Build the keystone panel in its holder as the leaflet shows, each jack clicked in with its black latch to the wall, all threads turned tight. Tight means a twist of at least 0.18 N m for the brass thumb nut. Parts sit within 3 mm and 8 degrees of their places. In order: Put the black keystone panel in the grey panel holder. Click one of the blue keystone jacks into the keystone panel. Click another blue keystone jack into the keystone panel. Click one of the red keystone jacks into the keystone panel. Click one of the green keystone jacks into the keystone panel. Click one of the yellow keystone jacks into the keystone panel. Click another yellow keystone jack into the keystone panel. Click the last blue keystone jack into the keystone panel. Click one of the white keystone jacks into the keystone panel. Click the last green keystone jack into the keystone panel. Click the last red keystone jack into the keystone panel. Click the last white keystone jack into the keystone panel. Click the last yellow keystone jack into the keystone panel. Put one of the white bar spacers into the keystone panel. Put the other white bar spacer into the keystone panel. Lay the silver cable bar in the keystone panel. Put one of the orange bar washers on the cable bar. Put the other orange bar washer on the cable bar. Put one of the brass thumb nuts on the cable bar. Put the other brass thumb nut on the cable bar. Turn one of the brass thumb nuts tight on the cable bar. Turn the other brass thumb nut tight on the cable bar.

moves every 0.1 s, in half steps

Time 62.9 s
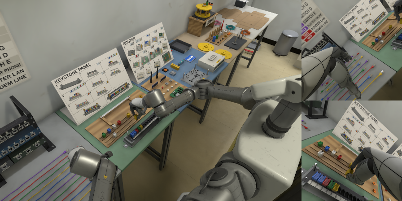C545 R493725438499600501422499563006t516534634i517565636m507549568r489546560e588695467 L443703350501600500563500422104t509510633i525388635m506387635r489387631e486634247

R553506469t503533486e520516501
R538512480t503533486
R522516489t503533486
R510514496t503533486
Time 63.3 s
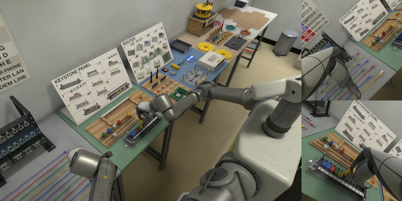C545 R501727434500600501422499563006t516534634i517565636m507549568r489546560e592698467 L443704350501600500563500422104t509510633i525388635m506387635r489387631e486634247

R504508499t503533486
Rt503533486
Rt503533486
Rt503533486
R503500500t503533486
R504506499501502504500t503533486
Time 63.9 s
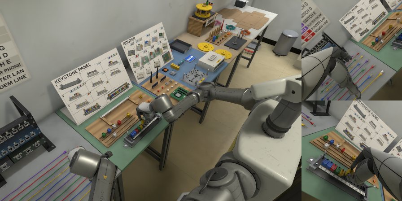C545 R501728433500600501422500563006t516534634i517565636m507549568r489546560e592699467 L443704350501600500563500422104t509510633i525388635m506387635r489387631e486634247

R504514499504504507500t503533486
R504520499t503533486
R503524500t503533486
R503522500t503533486
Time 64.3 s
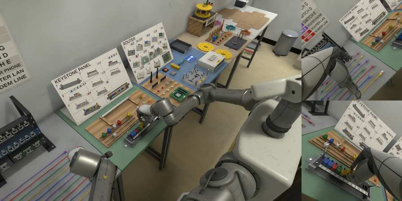C545 R501732433497600502424496564006t516534634i517565636m507549568r489546560e594701465 L443704350501600500563500422104t509510633i525388635m506387635r489387631e486634247

R503518500t503533486
R503514500t503533486
R503514500t503533486
R503514500t503533486
